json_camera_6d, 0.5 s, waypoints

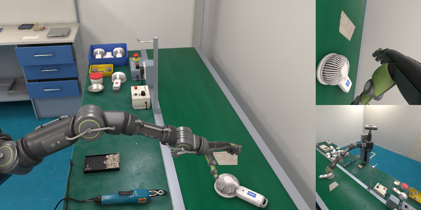R 248 217 1008, 57 82 5, 65 -49 59, 83, tips 16 -18 107, 25 116 100, 7 117 105, -12 117 100, -32 110 81. Camera 856, 0 -84 -55
{"arm": {"position": [0.248, 0.217, 1.008], "rotation": [-0.509, 0.301, 0.807, 0.646, -0.485, 0.589], "gripper": 0.083, "thumb": [0.016, -0.018, 0.107], "index": [0.025, 0.116, 0.100], "middle": [0.007, 0.117, 0.105], "ring": [-0.012, 0.117, 0.100], "little": [-0.032, 0.110, 0.081]}}

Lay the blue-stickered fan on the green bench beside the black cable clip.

{"arm": {"position": [0.247, 0.248, 1.029], "rotation": [-0.509, 0.300, 0.807, 0.647, -0.485, 0.588], "gripper": 0.083, "thumb": [0.016, -0.017, 0.107], "index": [0.025, 0.115, 0.101], "middle": [0.007, 0.117, 0.105], "ring": [-0.012, 0.116, 0.100], "little": [-0.032, 0.110, 0.081]}}
